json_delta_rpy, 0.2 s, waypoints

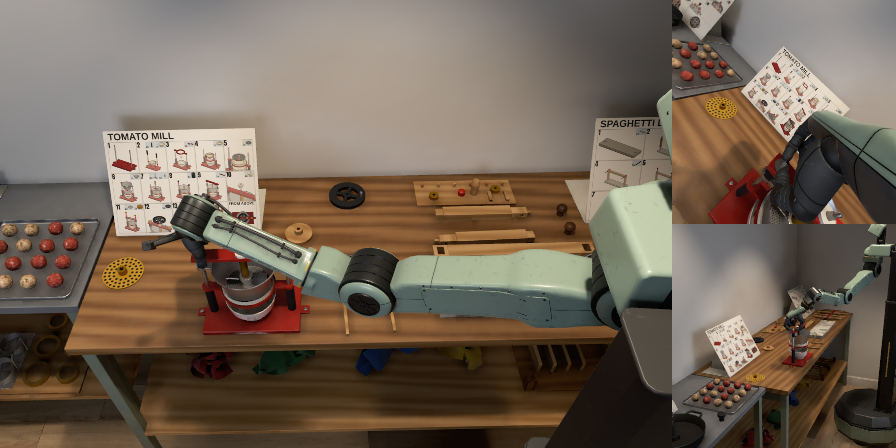R 365 758 1021, 0 0 -100, 94 35 0, 6, tips 22 37 129, 24 72 131, 8 53 78, -14 51 69. Base. Camera -423 374 1948, 70 7 -72, 8 -100 -2

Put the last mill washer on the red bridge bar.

{"arm": {"position": {"x": -1.0, "y": 0.5, "z": -0.9}, "rotation": {"roll": 0.0, "pitch": -0.2, "yaw": 0.0}, "grip": 0.00, "thumb": {"thumb_x": 0.0, "thumb_y": 2.0, "thumb_z": -1.0}, "index": {"index_x": 0.0, "index_y": -2.0, "index_z": -1.0}, "middle": {"middle_x": 0.0, "middle_y": -0.4, "middle_z": 0.3}, "ring": {"ring_x": 0.0, "ring_y": -0.4, "ring_z": 0.2}}}
